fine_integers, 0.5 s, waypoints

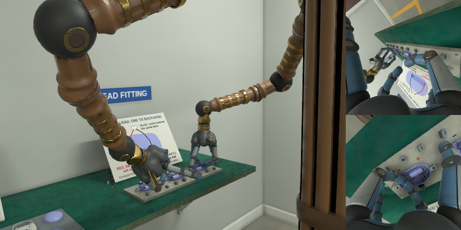R 543 -113 875, -1 5 -100, 98 21 0, 0, tips 0 -8 163, 120 0 175, 0 9 162, -120 0 175. L 453 205 947, 24 -80 -55, -16 52 -84, 12, tips 0 16 163, 146 -1 158, 0 -16 163, -146 0 158. Base. Camera -320 846 1302, 74 -66 -13, -67 -74 -4
54264,-11284,87453,-19509,-24066,-508,0,0,-839,16260,11999,6,17515,16,936,16245,-11993,-22,17509,45255,20464,94744,-3944,26206,-14148,1246,0,1586,16309,14574,-57,15783,22,-1620,16274,-14598,1,15765,0,0,0

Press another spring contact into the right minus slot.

54282,-11228,87252,-19510,-24084,-497,0,0,-290,15909,11650,6,17643,12,92,15697,-11652,-22,17635,45265,20451,94763,-3947,26207,-14153,1238,0,1583,16314,14551,-52,15762,23,-1613,16279,-14605,1,15776,-17,21,1
